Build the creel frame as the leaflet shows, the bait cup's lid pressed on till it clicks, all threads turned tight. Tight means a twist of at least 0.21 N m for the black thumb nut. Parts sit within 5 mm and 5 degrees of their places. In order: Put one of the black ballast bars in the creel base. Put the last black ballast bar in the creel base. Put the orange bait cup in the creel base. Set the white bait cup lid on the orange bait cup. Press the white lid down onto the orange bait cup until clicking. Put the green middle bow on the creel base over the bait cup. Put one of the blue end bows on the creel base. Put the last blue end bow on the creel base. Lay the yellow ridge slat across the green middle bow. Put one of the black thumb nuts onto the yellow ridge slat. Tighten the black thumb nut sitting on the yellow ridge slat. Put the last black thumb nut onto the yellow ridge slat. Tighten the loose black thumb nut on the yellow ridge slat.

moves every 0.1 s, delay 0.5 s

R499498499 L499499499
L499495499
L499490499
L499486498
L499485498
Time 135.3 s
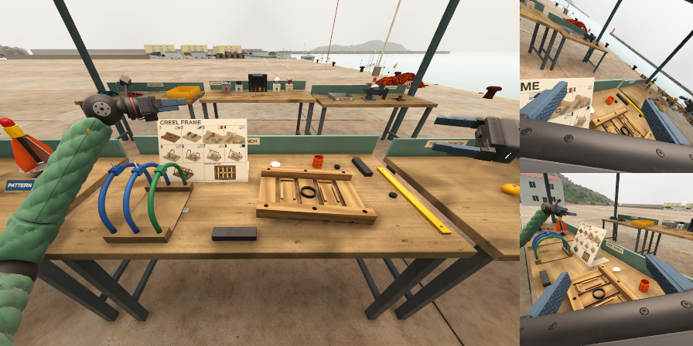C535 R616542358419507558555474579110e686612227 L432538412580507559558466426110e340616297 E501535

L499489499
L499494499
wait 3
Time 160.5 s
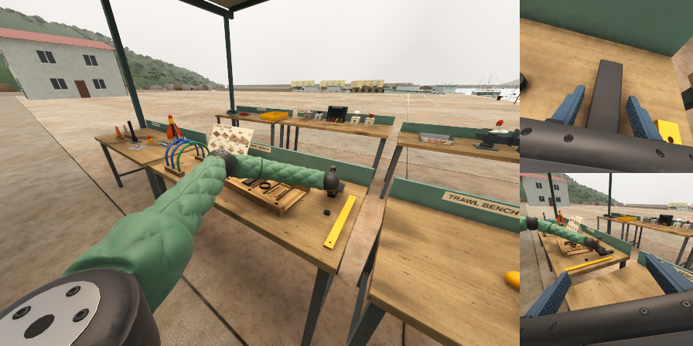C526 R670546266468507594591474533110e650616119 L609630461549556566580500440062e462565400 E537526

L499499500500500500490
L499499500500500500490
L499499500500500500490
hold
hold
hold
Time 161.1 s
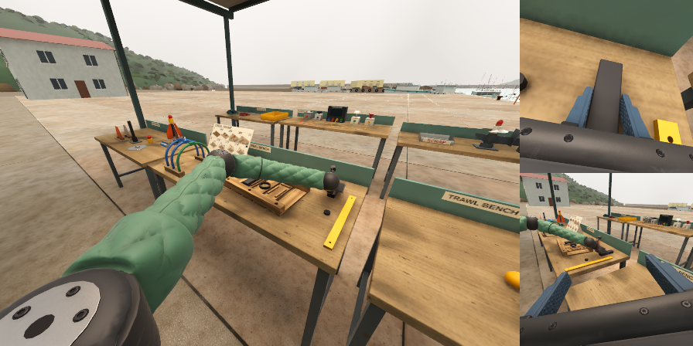C526 R670546266468507594591474533110e650616119 L609630461549557566580500440040e462565400 E537526

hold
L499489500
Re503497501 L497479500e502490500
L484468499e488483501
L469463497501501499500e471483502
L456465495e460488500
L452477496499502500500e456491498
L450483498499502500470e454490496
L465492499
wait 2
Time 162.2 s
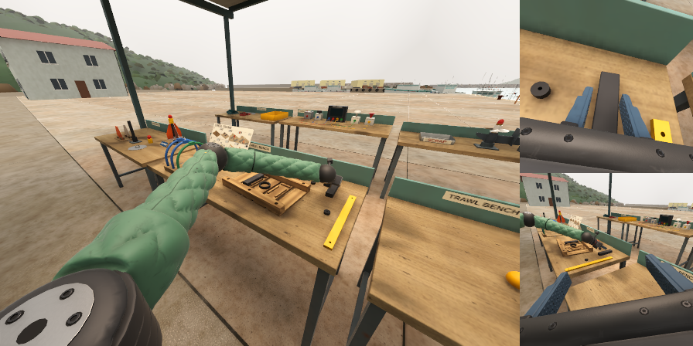C526 R670546266468507594591474533110e650616119 L601617460550556566580500440034e454558400 E537526

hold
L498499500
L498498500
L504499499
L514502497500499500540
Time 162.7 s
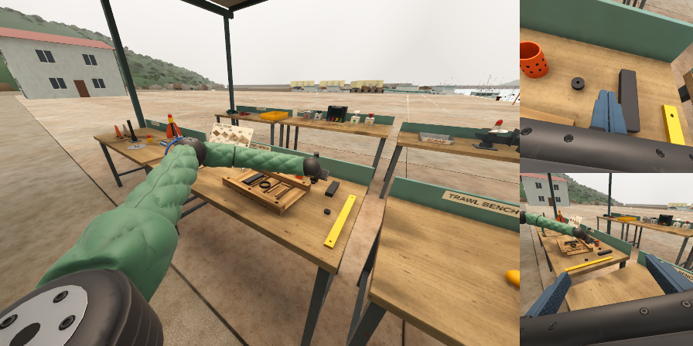C526 R671545266468507594591474533110e652615119 L586611459551556565579500438000e436553399 E537526

L524504495500498500540
L532506494500498500540e538504503
L531505494500498500540
L525503495500499500530
L514501496500499500500
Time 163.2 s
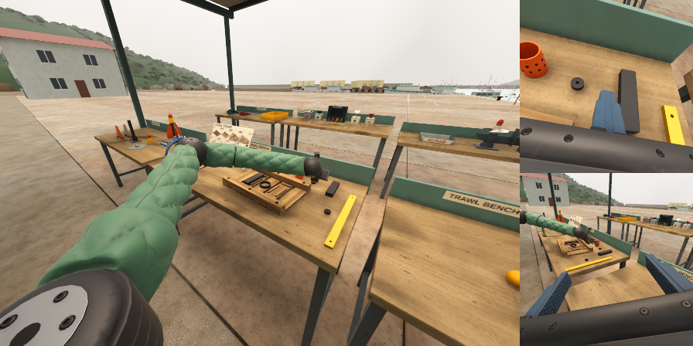C526 R671545266468507594591474533110e652615119 L587611459551557565579500438000e437553399 E537526

L504500498
hold
L499498500
hold
L501504502e508501500
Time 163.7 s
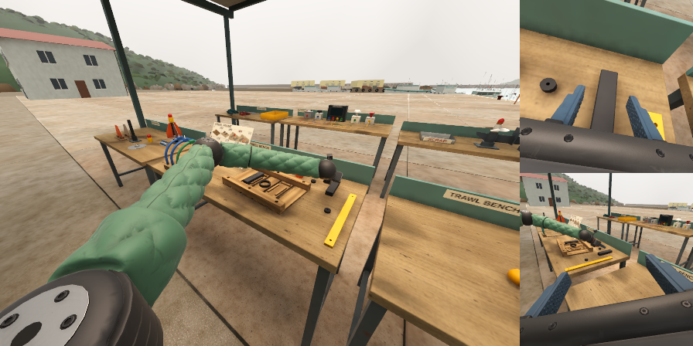C526 R671544266468507594591474533110e651614119 L601613456549557566580500441062e451554400 E537526

L503511504
L505520507
L506527509500499500500
R499498500 L505524509
L504516506e514510499
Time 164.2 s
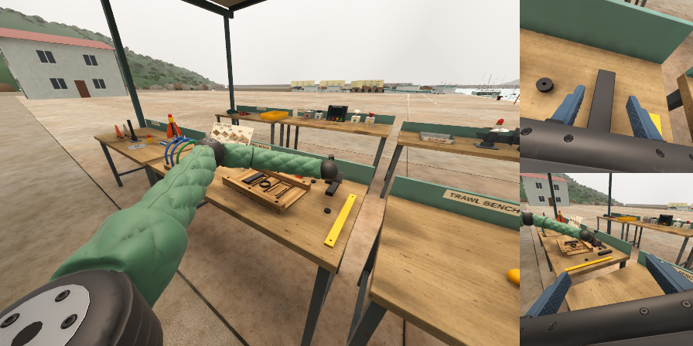C526 R671544266468507594591474533110e652614119 L602613456549557566581500441062e453554400 E537526

L501510503
L501504502
L500503501
hold
hold
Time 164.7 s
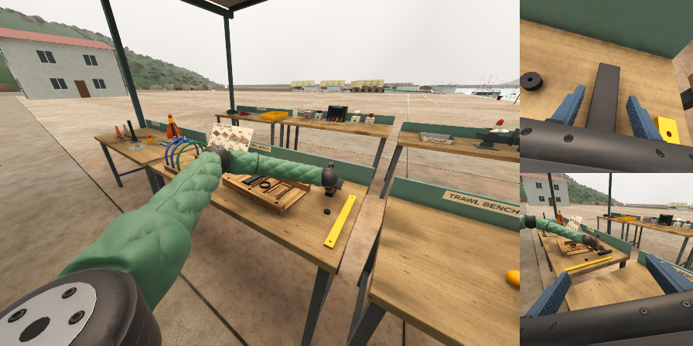C527 R671545266468507594591474533110e651615119 L605626460548557567581500442062e458561400 E537526

L498499500500500499460
L498499500500500499460
L498499500500500500460
L499498499500500500460
L499498499500500500460
hold
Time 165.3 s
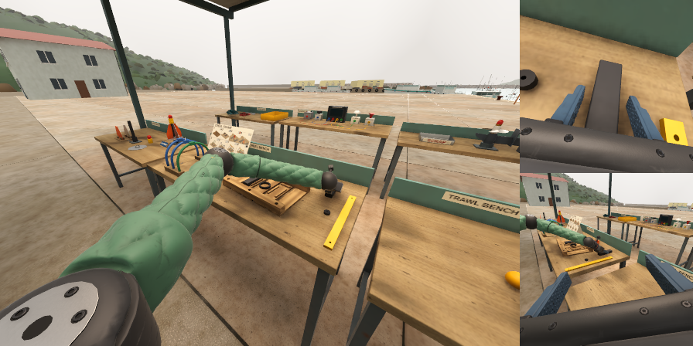C526 R671546266468507594591474533110e650616119 L606629461548557567581500442062e460563400 E537526

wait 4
L499487499
L496476499
L482464499e485483501
L464459497501502499500e466479500
L451460496e455483499
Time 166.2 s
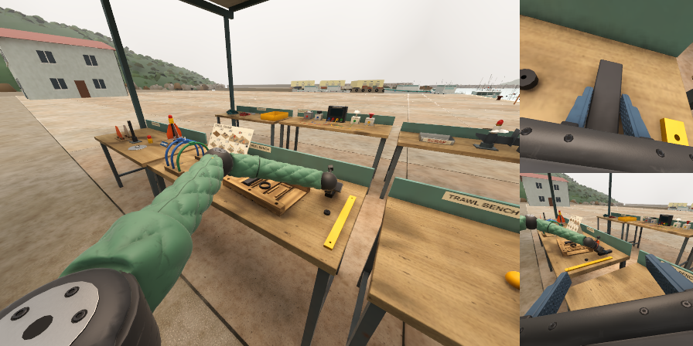C526 R671546266468507594591474533110e650616119 L606629461548557567581500442040e459564400 E537526

L446466496501502499500e449487496
L444478496500502499500e450493494
L442487497500503500500e446497491
L442490497501503499500e447498489
L441493497501502499500e448502487
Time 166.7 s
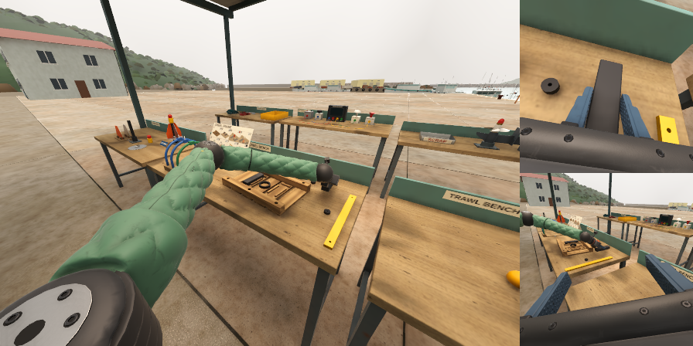C527 R670546265468507594591474533110e650616119 L596617460549557566580500440040e451557400 E537526

L439496496501502499500e447502484
L439496496501503500500e449501482
L440497496501503500500e450505480
L441497496500502499500e449505477
L441505495500502499500e453505476
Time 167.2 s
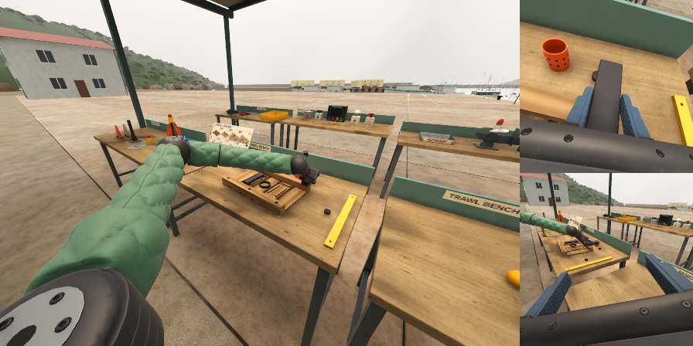C527 R671545266468507594591474533110e651615119 L569609458552557564578500437040e422551396 E537526

L449511496501502499500
L465517498
L485519498
L497513499
hold
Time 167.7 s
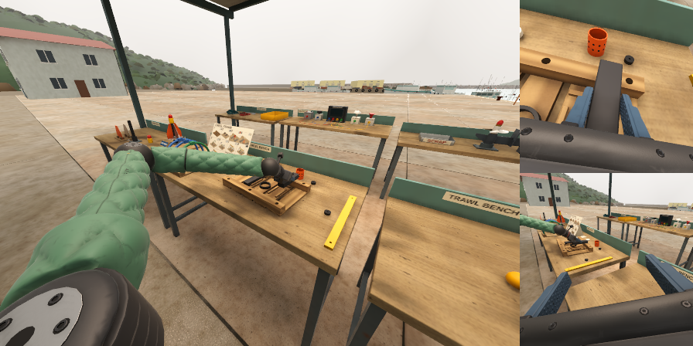C527 R671546266468507594591474533110e651616119 L540611456555557561575499434040e394553385 E537526

L499495498
hold
hold
hold
L500495499
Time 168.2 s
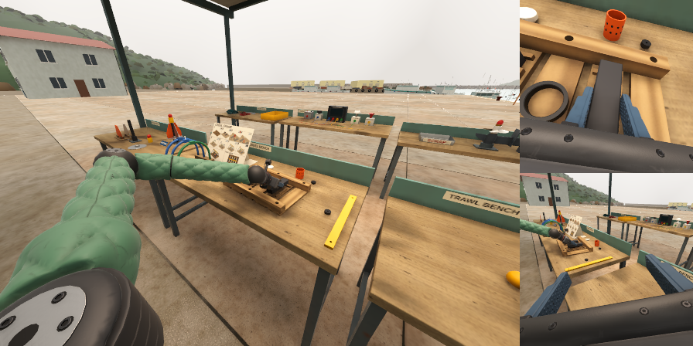C527 R671545266468507594591474533110e652615119 L528620455556557561574500433040e382557378 E537526

L500495499
hold
hold
L499499499495501496500
L498503499490501493500
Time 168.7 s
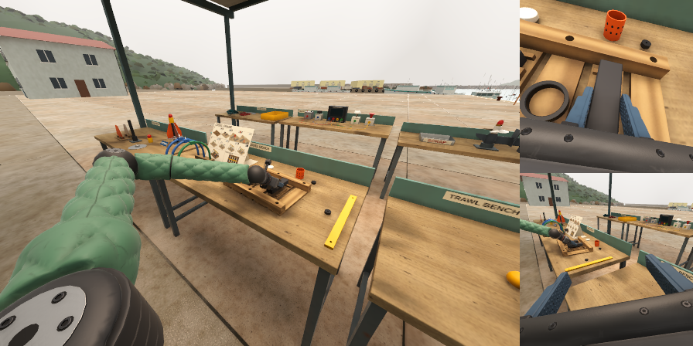C527 R671545266468507594591474533110e652616119 L528619455556557561574500433040e382557378 E537526

L498504500492500494500
L498503499
L499500500
L499498501501500500500
L500499500504500502500
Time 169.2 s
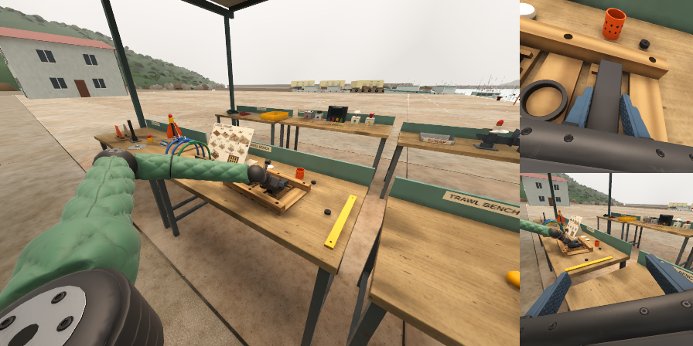C527 R671545266468507594591474533110e652616119 L528620455558558558573494432040e382557378 E537526

L501502498508500504500e510502506
L501504497509500504500
L501503497506500503500
L500501498503500501500
hold
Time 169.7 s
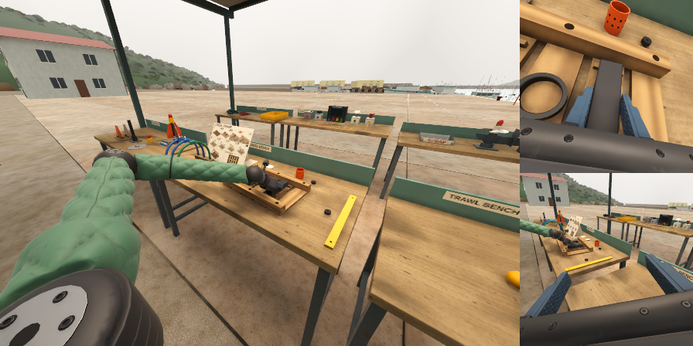C527 R671545266468507594591474533110e652616119 L528622456559559555573489433040e382558378 E537526

hold
L500498499501501500511
hold
hold
hold
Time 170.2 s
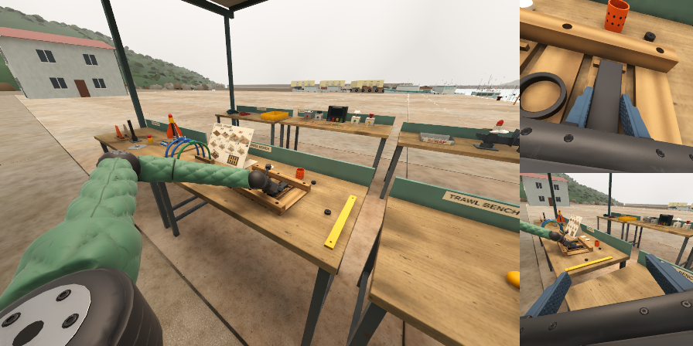C527 R671546266468507594591474533110e652616119 L528626455556556561574500433040e383559379 E537526

hold
hold
hold
hold
hold
L499499499
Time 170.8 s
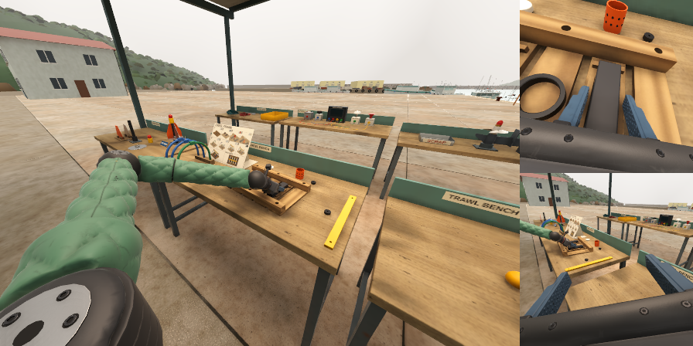C526 R671546266468507594591474533110e652616120 L528625455556556561573500432051e384559380 E537526

L498500499
hold
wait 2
L499487499
L500475501500499500500
L507469508500494500500
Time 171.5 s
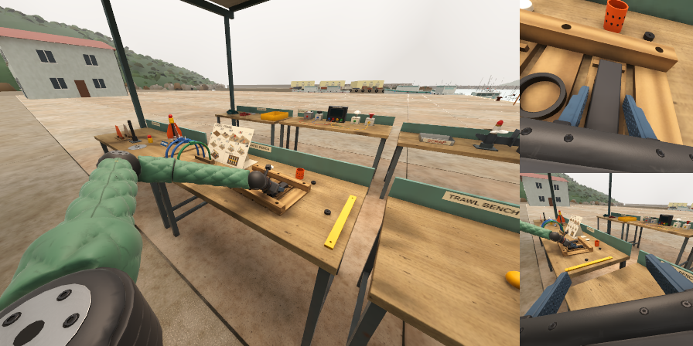C526 R671546266468507594591474533110e652616119 L528626455556556561573500432051e383559379 E537526

L514473515500488500500e525493515
L521481521500483500500e539492522
L523488525500481500525
L524492526500480500500
L523493526501480500500
L522494524501480500500e554499521
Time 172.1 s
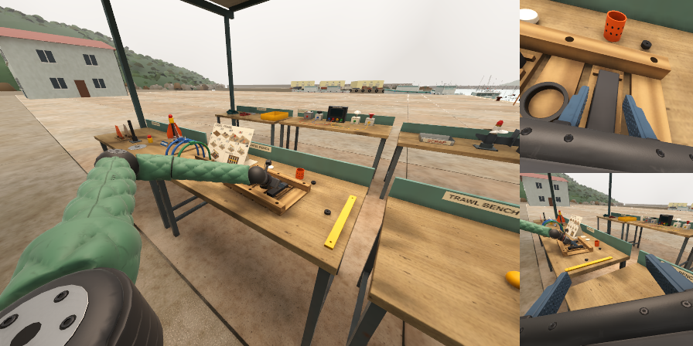C526 R671545266468507594591474533110e652616120 L529618457554556563575500434051e384558380 E537526

L522494524501480499500e558499520
L522494524500480500500e560500518
L522496524500480500500e560502515
L523495524501480500500e563502513
L522494524501480500500e563501510
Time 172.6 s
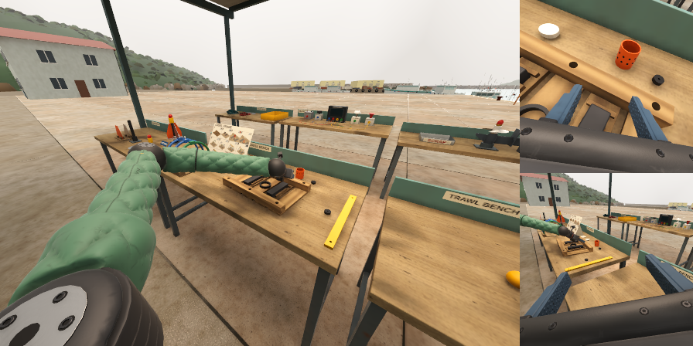C526 R671545266468507594591474533110e652615119 L540612469532556576592500461076e404555390 E537526

L521494523500480500500
L522495523500480500500
L521498522501481500500
L521498522501482500500
L517500517500485500500
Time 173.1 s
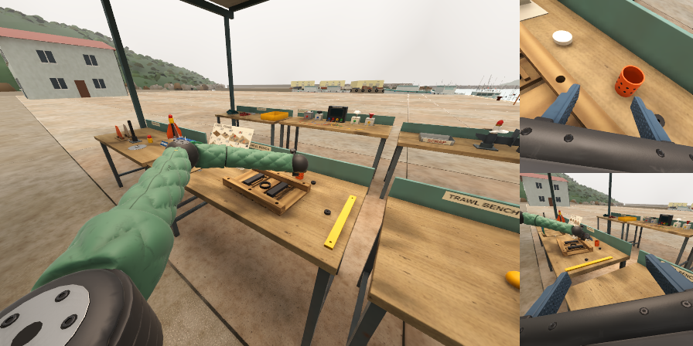C526 R671546266468507594591474533110e651616119 L552611482504556583600500495076e431555398 E537526

L510501511500490500500
L504500505501495500500
L500498502501498500500
L498498500
hold
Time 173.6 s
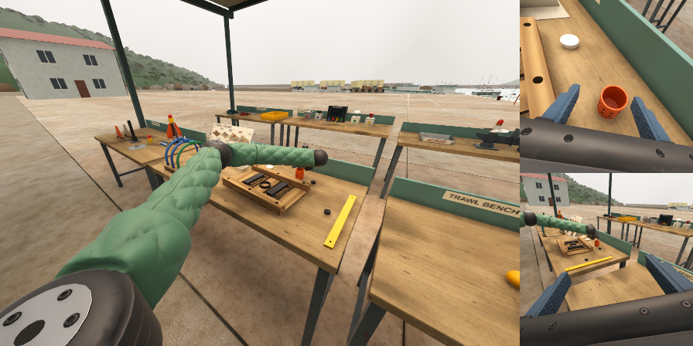C526 R671545266468507594591474533110e651615119 L563609494476555580596500529076e462556400 E537526

L499501500
L498508504
L496517508
L494526511
L493531511
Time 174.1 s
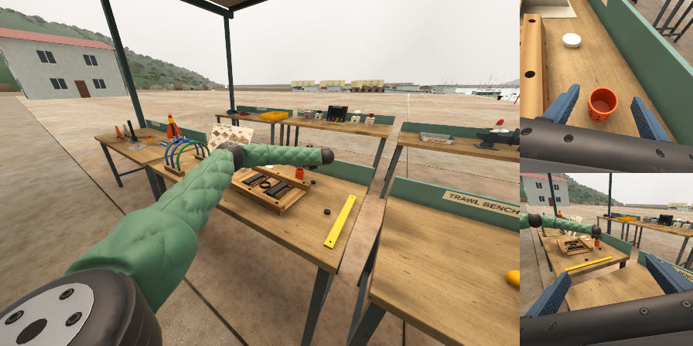C527 R670545266468507594591474533110e651615119 L566610496468555577592500539076e471558399 E537526

L494526509
L496517506
L498510503
L498504501
L498502501
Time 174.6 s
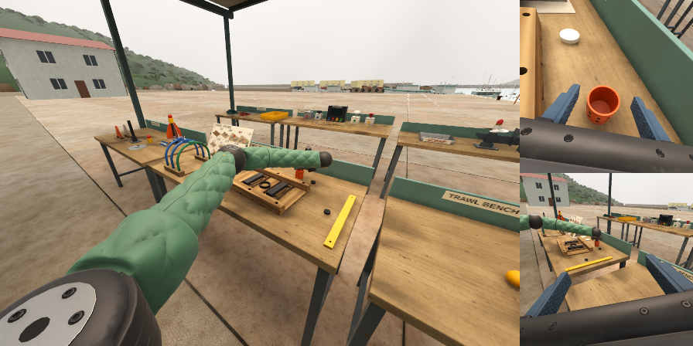C526 R670545266468507594591474533110e651615119 L565616499468555577592500539076e472561399 E537526

Le510501498
L499499500499500500471
hold
hold
hold
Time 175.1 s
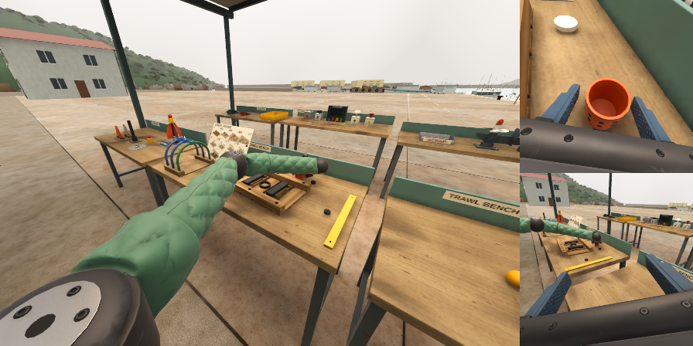C527 R670545266468507594591474533110e651616119 L564626502468555577592500538076e474566398 E537526

hold
hold
L499499499500500499494
hold
hold
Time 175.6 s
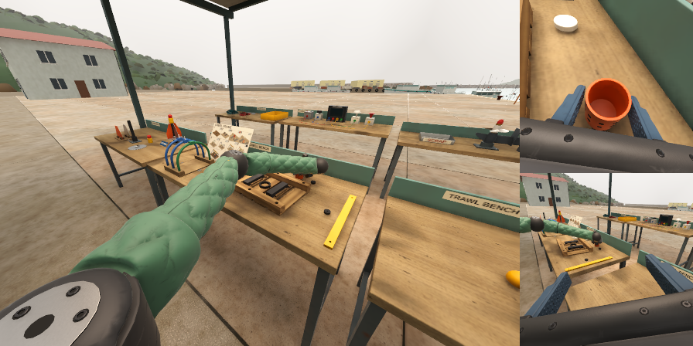C527 R670546266468507594591474533110e651616119 L564626503468556577592500538051e474565398 E537526

hold
L498489500
L496478499
L487467494
L476465487
L463466481
L456472478
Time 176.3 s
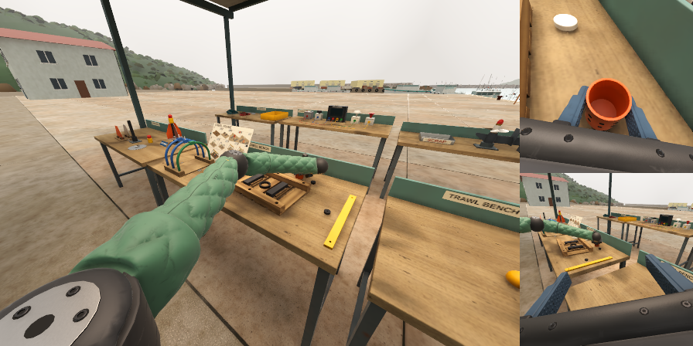C527 R670545266468507594591474533110e651616119 L564626503468556577592500538051e474565398 E537526

L452482476
L451489475e452492498
L450496474
L449499473
L449504473
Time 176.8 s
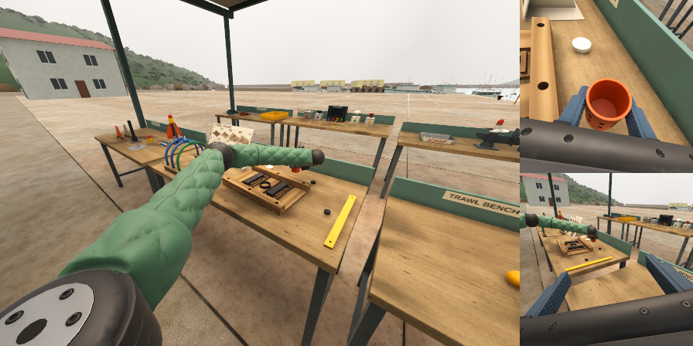C526 R670545266468507594591474533110e651616119 L554611497469556577592499538051e461558400 E537526

L449507474
L450511474499499500500e456505489
L455515476e462505489
L466518482e475505492
L480518490
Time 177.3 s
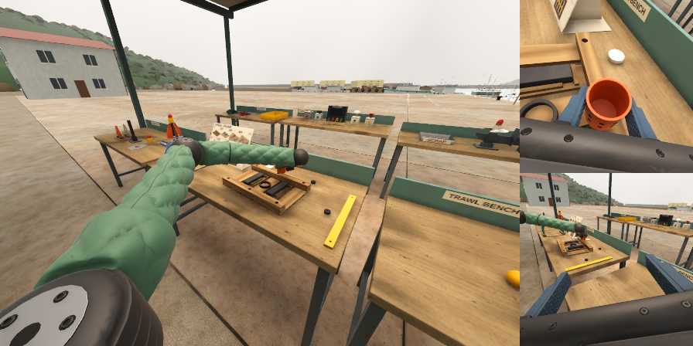C526 R671545266468507594591474533110e651615119 L530607484469556577592499538051e432553398 E537526

L492510496
hold
hold
L499498499
L499499499
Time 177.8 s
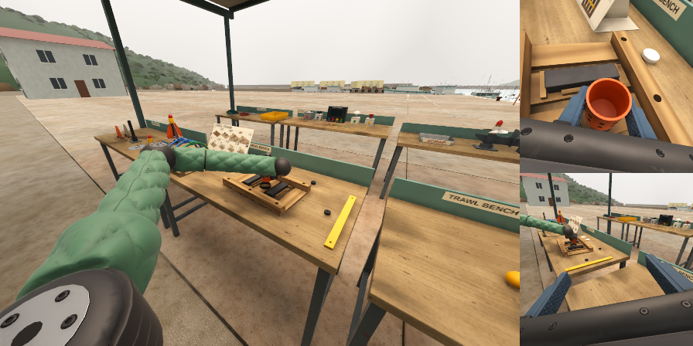C526 R671546266468507594591474533110e652616119 L509614473468556576592500539051e410556392 E537526

L499504499
L499510499
L499512500
L499511500
L499509500
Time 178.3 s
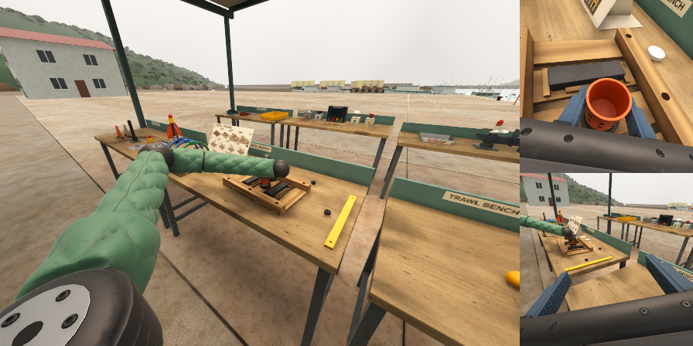C526 R671546266468507594591474533110e651616119 L508616472468556576592500539051e408557392 E537526

L499508499
L499504499
hold
L499500500
L499500500500500500500
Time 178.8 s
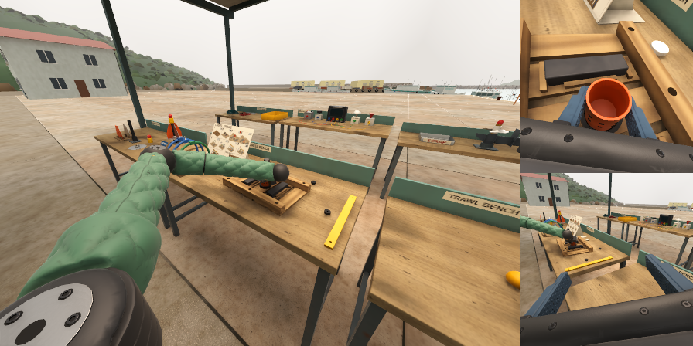C526 R671546266468507594591474533110e651616119 L508621472468557576592500539051e408559392 E537526

L499500500500500500515
hold
hold
hold
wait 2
L499488499
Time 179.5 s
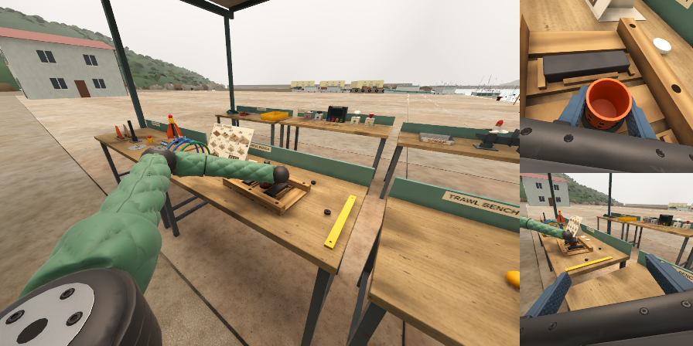C526 R671546266468507594591474533110e651616119 L508623472468556576592500539051e409560392 E537526

L499476500
L500463506500501500500e501487500
L502460513499503499512e503486501
L505470528497505499500e509489503
L508485542495507498500
L510498550494509498500
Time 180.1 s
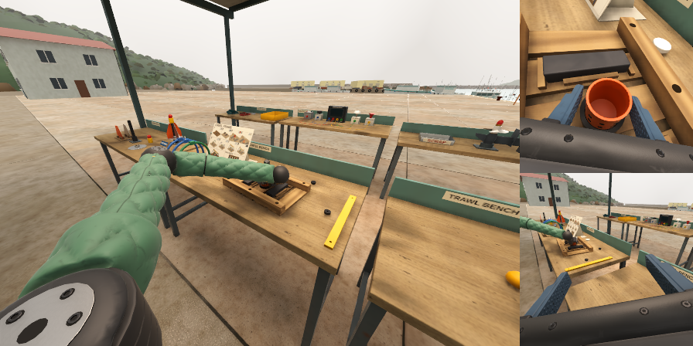C526 R671546266468507594591474533110e651616119 L508622472468556576592500539066e409559392 E537526

L510502552494509498500
L509505550494509498500
L509505551494510498500e528503508
L510506551494510498500e533504509
L510506552495510499500e539506510
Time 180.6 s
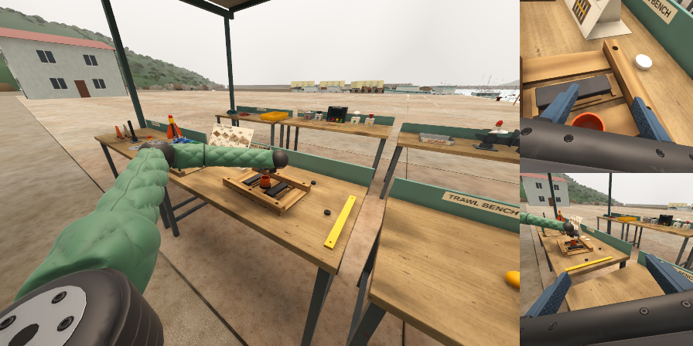C526 R671546266468507594591474533110e651616120 L510608483473560576594500533078e410554392 E537526

L510507548495509499500e543508510
L509509546495508499500e545511508
L507511532496506499500e538511507
L503514518498504500500
L499510507
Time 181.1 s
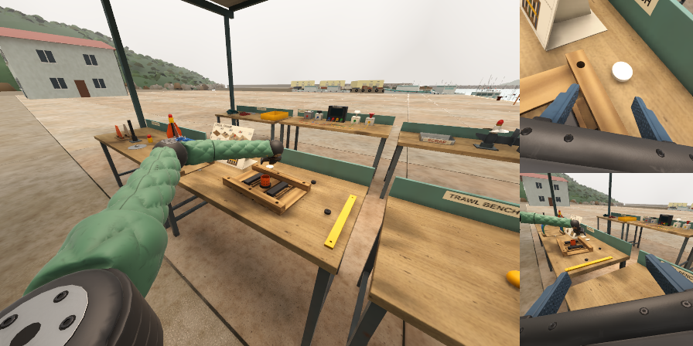C527 R671545266468507594591474533110e651616119 L515610510487569571599500517078e421555396 E537526

hold
L499499499
hold
hold
hold
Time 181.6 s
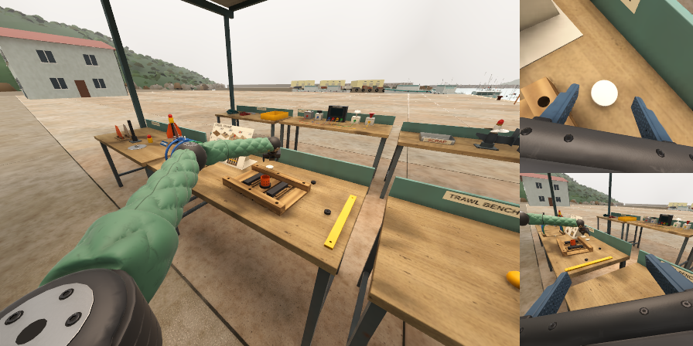C527 R671546266468507594591474533110e651616119 L519616529496575567600500505078e436558398 E537526

L500507503500500499500
L500515507
L499524511
L499527512
L499523510
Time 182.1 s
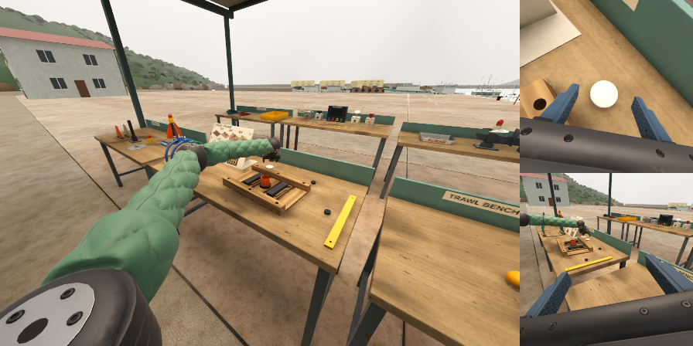C527 R671545266468507594591474533110e651616119 L519617529496574567600500505078e437559399 E537526

L498514506
L498507503
L499504501
hold
L499500500
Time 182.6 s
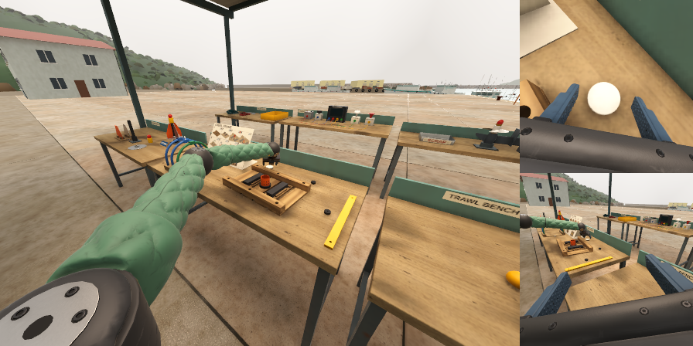C527 R671545266468507594591474533110e651616119 L519626534497574567600500505078e442564399 E537526

hold
L499499499500500500460
L499498499500500500460
L499498499500500500460
L499498499500500500460
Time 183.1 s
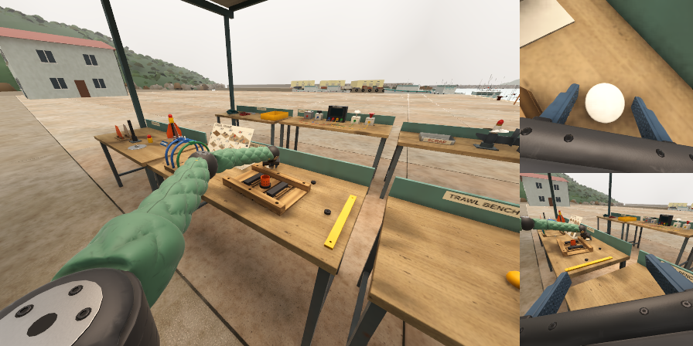C527 R671545266468507594591474533110e651616119 L519631536497574567600500505078e445566399 E537526

L499499499500500500460
L499499499500500500490
L499499499500500500490
L499499499500500500490
hold
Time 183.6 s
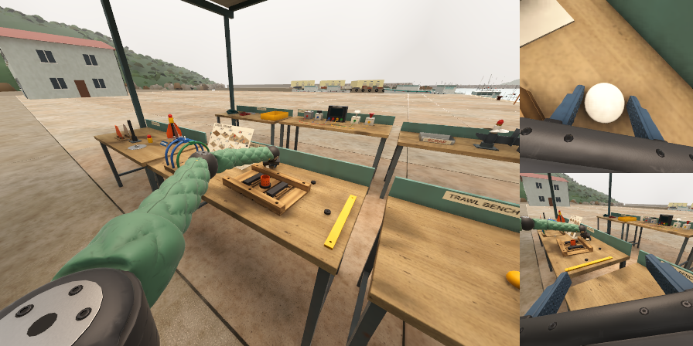C527 R671545266468507594591474533110e651616119 L519631536497574567600500505053e445566399 E537526

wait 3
L499488500
L498477498500501500500
L497463489500503499500
L496459478500506499500
L494460465500511500500e456481495
L493470454500514500500e448485490
L492479447500516500500e443491486
Re503495501 L492486444499518500500e446496485
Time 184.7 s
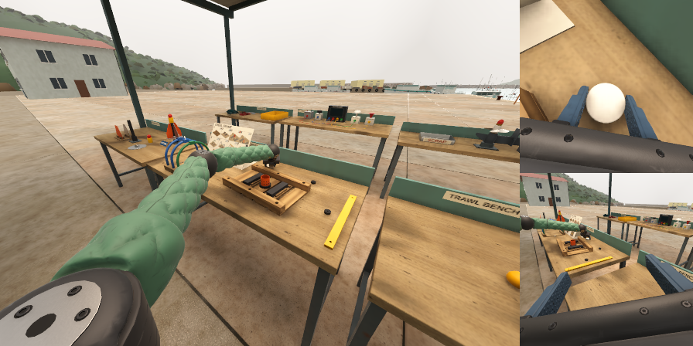C527 R671545266468507594591474533110e651616119 L519627536497574567600500504052e444564399 E537526

L492490442499519500500e449497483
L492492443499518499500
L492492441499518499500
L492493441499518500500
L492496441500518500500
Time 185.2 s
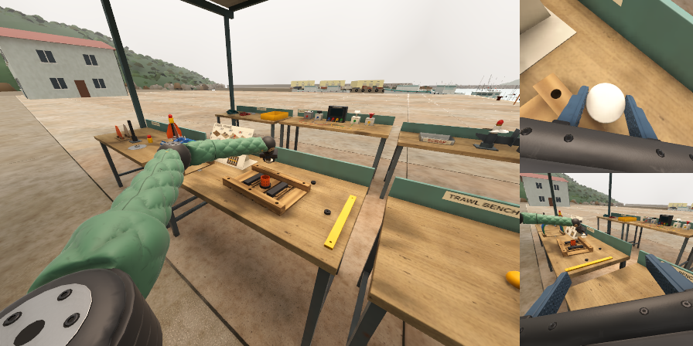C527 R671546266468507594591474533110e651616119 L517611518510574567599500486052e419556395 E537526

L492499444500517500500e464501479
L494505458499513500500
L497509475499508500500
L499509489
L500503496
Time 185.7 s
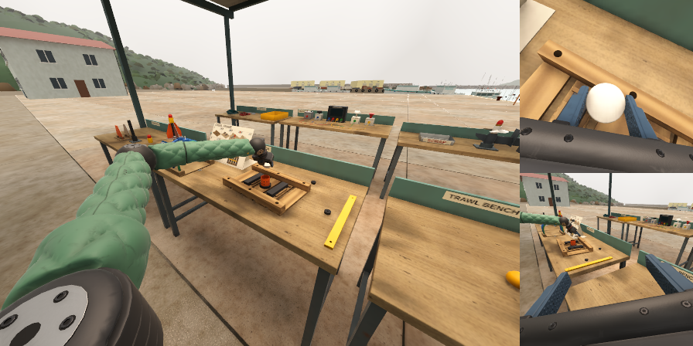C526 R671545266468507594591474533110e652616119 L513607489530574560590500456052e392555384 E537526

hold
hold
hold
hold
L499505499
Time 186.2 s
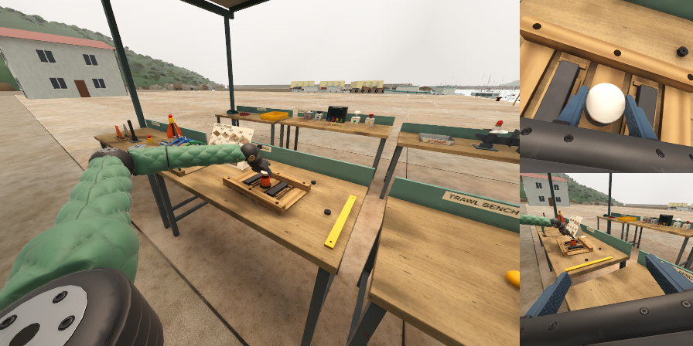C526 R671545266468507594591474533110e652615120 L511609471540574553580500440052e380556377 E537526

L499511498
L499514498
L500512499
L500511499
L499515499
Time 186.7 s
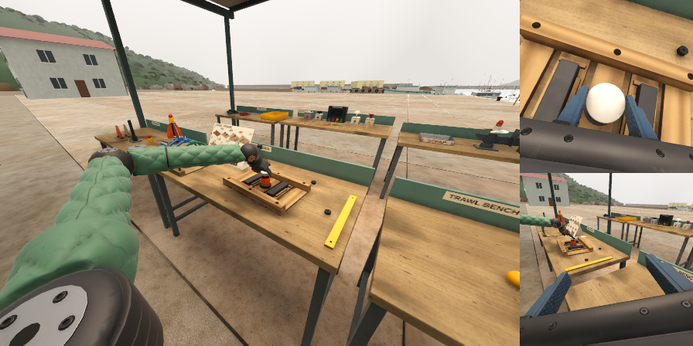C526 R671545266468507594591474533110e652615119 L511609471540574553580500440052e380556377 E537526

L499516500
hold
hold
hold
L499505500
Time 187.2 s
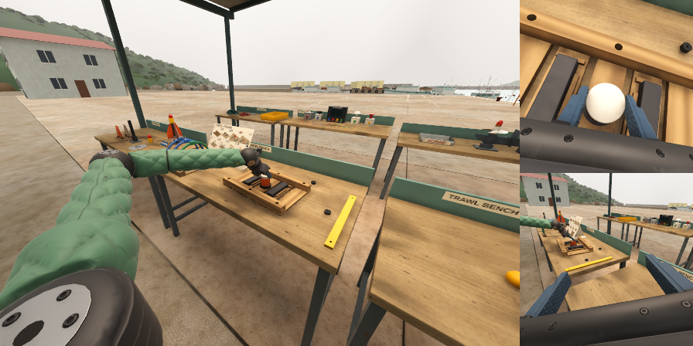C526 R671545266468507594591474533110e652615120 L511615471541574554580499440052e380558378 E537526

L499500499
L499495499
L499492499
L499491499
hold
hold
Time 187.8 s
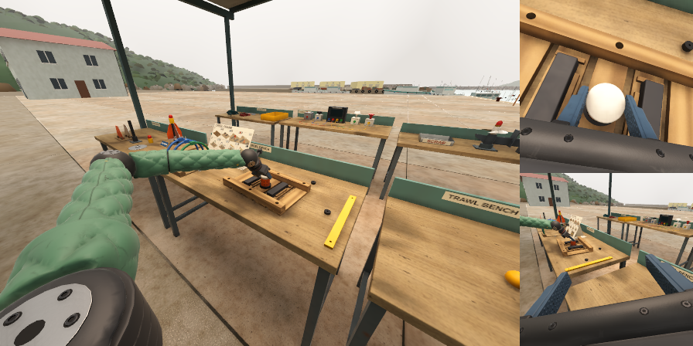C526 R672546267468507594591474533110e652615120 L511615471541574554580500440052e380558378 E537526

hold
L499501499
L499504499
L499505499
L499504499500501500511
